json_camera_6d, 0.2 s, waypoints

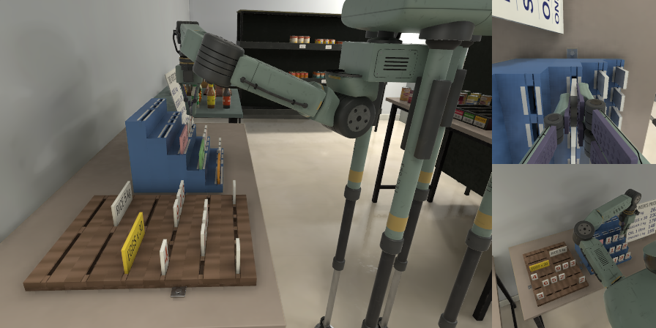R -190 -187 1072, -3 92 38, 100 0 7, 5. Base. Camera 400, 3 -92 -38
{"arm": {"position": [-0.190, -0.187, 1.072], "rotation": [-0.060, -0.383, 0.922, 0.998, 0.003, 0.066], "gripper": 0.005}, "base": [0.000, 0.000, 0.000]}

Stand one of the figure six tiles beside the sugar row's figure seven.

{"arm": {"position": [-0.191, -0.180, 1.075], "rotation": [-0.060, -0.383, 0.922, 0.998, 0.004, 0.066], "gripper": 0.000}, "base": [0.000, 0.000, 0.000]}
